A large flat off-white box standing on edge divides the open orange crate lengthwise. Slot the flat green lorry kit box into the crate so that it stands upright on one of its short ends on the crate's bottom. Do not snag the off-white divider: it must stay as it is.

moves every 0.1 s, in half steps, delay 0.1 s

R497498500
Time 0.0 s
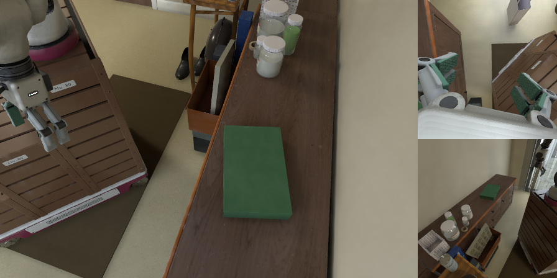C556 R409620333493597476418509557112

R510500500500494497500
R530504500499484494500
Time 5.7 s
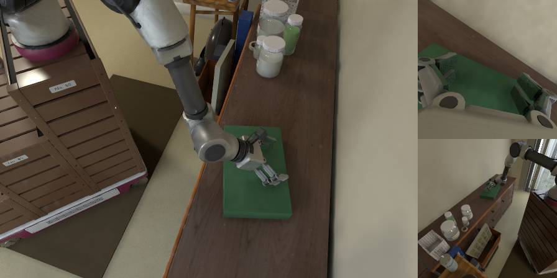C556 R552675347581557512514500401112

R500508500
R497496500
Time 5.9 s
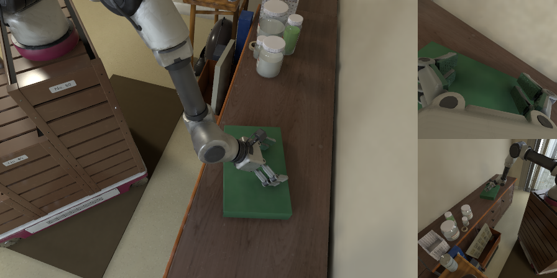C556 R552675347581557512514500401112

hold
hold
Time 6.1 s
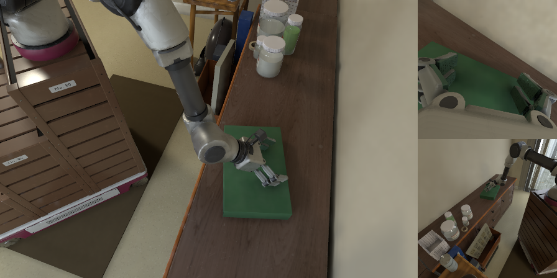C556 R551675347581557512514501401112

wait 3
R499502502498500499500
R497508500
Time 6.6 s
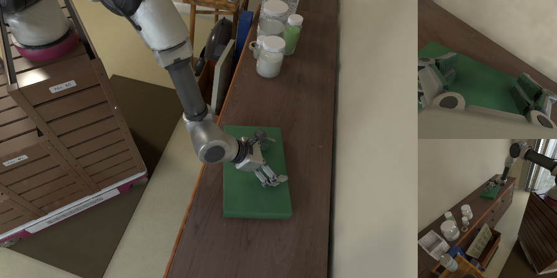C556 R551675347581557512514500401112

R488508496497496500500
R476508489497490500500
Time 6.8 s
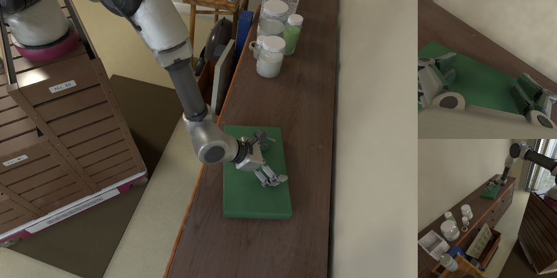C556 R551675347581557512515501401112

R460508480496482499500
R449508474496476499500
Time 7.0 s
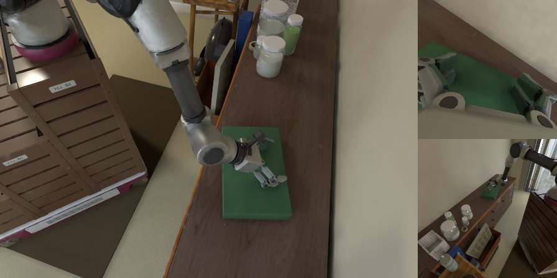C556 R550675346581557515517501402112

R443508472497472500500
R442508474497472500500
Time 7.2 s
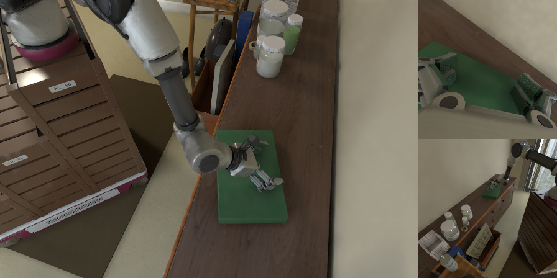C556 R544675343579557522527500404112

R439508474496472499500
R439508474496472499500
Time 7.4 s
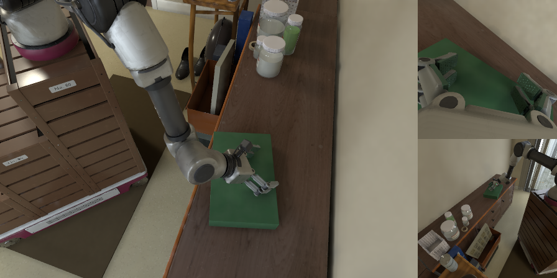C556 R539675340577557529536500407112

R440508473497470500500
R442506474498470499500
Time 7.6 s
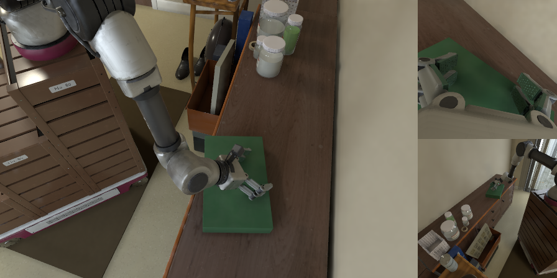C556 R535675338574557534542500409112

R441506476498474499500
R444508478498476499500
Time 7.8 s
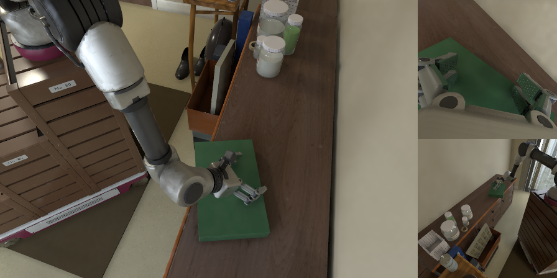C556 R528675335570557543553500415112

R454508481498480499500
R465506486498484499500
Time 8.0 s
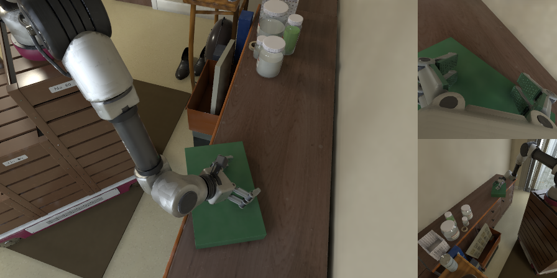C556 R523675333566557548559500419112

R479508494
hold
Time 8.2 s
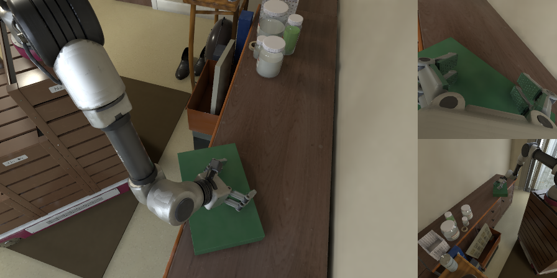C556 R521675332564557551562500422112

hold
R491506488498498499500
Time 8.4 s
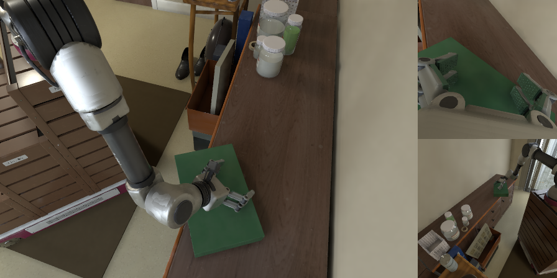C556 R520675331563557552563500423112

R488506473
R481506456498496499500
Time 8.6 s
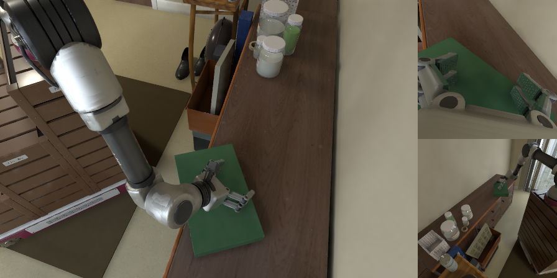C556 R519675330563557552564500423112

R481506448498494499500
R478506443498494499500
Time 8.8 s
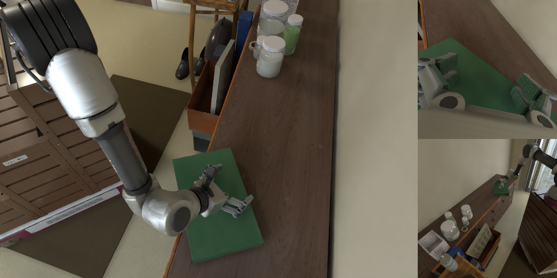C556 R518675327562558553565500424112

R478506443498494499500
R478506443500494497500
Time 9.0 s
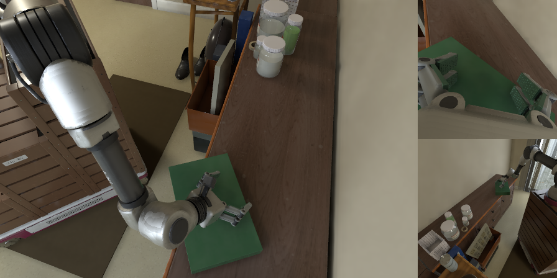C556 R516675319561558555567500426112

R477506440
R479506442498496499500
